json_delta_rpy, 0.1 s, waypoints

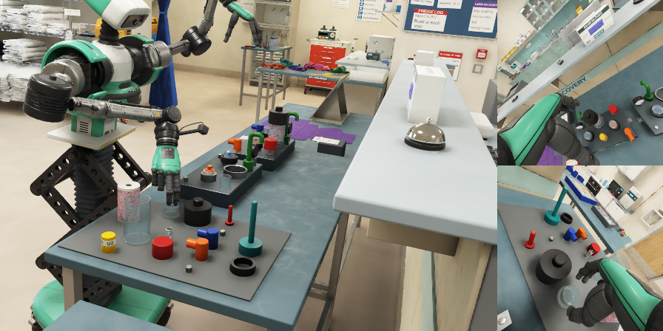R 398 -332 58, 0 0 -100, 39 -92 0, 53, tips 15 13 124, 24 81 125, 6 81 125, -10 40 66, -21 39 60. L 426 252 447, 0 0 -100, -100 0 0, 96, tips 15 12 123, 21 -106 124, 4 -106 125, -13 -107 122, -28 -104 102. Base. Camera 819 -1459 575, -18 93 -33, 97 21 8

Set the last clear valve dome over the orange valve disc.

{"right": {"position": {"x": 0.2, "y": 0.1, "z": -13.8}, "thumb": {"thumb_x": 0.0, "thumb_y": 1.4, "thumb_z": 0.0}, "index": {"index_x": 0.0, "index_y": -1.4, "index_z": 0.0}, "middle": {"middle_x": -0.3, "middle_y": -0.6, "middle_z": 0.0}, "ring": {"ring_x": 0.0, "ring_y": 0.0, "ring_z": -0.4}, "little": {"little_x": 0.2, "little_y": 0.0, "little_z": 0.0}}, "left": {"position": {"x": 0.1, "y": -0.1, "z": -0.5}, "rotation": {"roll": -0.3, "pitch": 0.1, "yaw": -0.1}}, "base": {"forward": -0.1, "left": 0.1, "turn_left": 0.0}}
